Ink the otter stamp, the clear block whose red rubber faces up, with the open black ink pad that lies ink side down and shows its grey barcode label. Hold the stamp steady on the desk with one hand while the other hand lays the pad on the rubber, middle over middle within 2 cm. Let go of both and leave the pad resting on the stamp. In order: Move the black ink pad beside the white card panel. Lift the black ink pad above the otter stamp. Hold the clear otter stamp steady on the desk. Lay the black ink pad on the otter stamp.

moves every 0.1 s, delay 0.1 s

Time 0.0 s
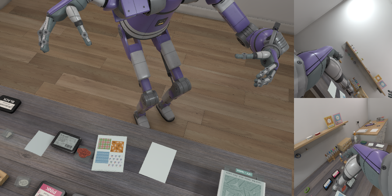C551 R443616389514564425401504485096t515488623i521606624m504606625r487607622e409610475 L579651404405492469468512594096t515512623i521394624m504394625r487393622e617700505

hold
Lm500502500
Li498500500m500519499r500511501
Li496500500m500544485r500542494
Li495500500m502554462r502563467
Lm502540457r503550448
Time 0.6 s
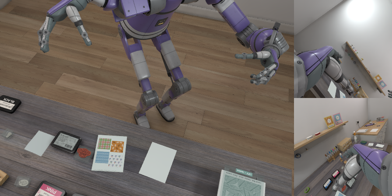C551 R443616389514564425401504485096t515488623i521606624m504606625r487607622e409610475 L579651404405492469468512594085t515512623i518395624m504429617r487424620e617700505

Li498500500m502517470r502522457
Lr501503477
Lm500501494
Lm500500495r500499496
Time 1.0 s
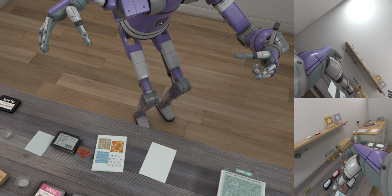C551 R443616389514564425401504485096t515488623i521606624m504606625r487607622e409610475 L579651404405492469468512594072t515512623i515395624m506457578r490460568e617700505

Rm500498500
Ri498500500m500481499r500489501
Ri496500500m500456485r500458494
Ri495500500m502445462r502437467
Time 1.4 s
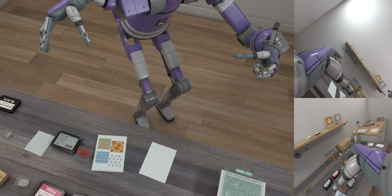C551 R443616389514564425401504485096t515488623i520606624m504593625r487599622e409610475 L579651404405492469468512594072t515512623i515394624m506457574r490459566e617700505

Rm502460457r503451448
Ri498500500m502484470r502479458
Rm501496487r501497480
Rm500499494r500499493
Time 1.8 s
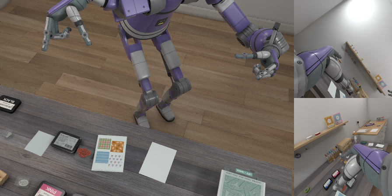C551 R443616389514564425401504485072t515488623i516605624m506544580r490540572e409610475 L579651404405492469468512594072t515512623i515394624m506457574r490459566e617700505

Ri500499500m500500496r500500495
R498506499500498500500t500505501i500496501m500500497 L495503498500501498500t500495501i500504501
R495515498500495500500i500495501 L487508494501502495500
R490527496500491501500t500505501i500494501 L477516489502504492500t500495501i500504501
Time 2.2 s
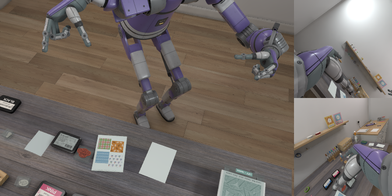C551 R443617388515564425402503483067t515491624i515602625m506544575r490540566e409611475 L578652404405494470469512594068t515509624i515397625m506457574r490459566e617699505

R488537494501487501500t500504501i500495501 L469522485502506489500t500497501i500504501
R486545493501485501500t500509502i500491502m500500498r500500498 L462526482502508486500t500492502i500509502m500500499r500500499
R485549492501484501500t500503501i500497501m500500499r500500499 L459528481502508485500t500497500i500503500m500500501r500501500
R483551492501483502500t500505501i500494501m500500499r500500499 L457528480503508485500t500495501i500505501m500500499r500500499
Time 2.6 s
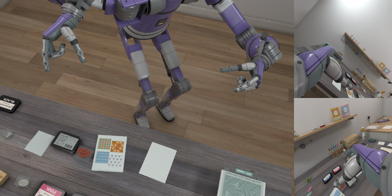C551 R438633386528565429407502464056t515498625i516594626m506543573r490540565e402624481 L564662398403511479480513597057t515503625i515405626m506457574r490460565e614698498

R483551492501483502500t500508501i500492501m500500497r500500497 L458528480503508485500t500489501i500510501m500500497r500500497
R483551492501484501500t500513501i500487501 L458528480502508484500t500502499i500498499m500500501r500500501
R483551492501483501500i500491500m500500497r500500497 L457529480502508484500m500500502
R483550492501483502500t500504500i500497500m500500497r500500497 L457528481503508485500m500500502
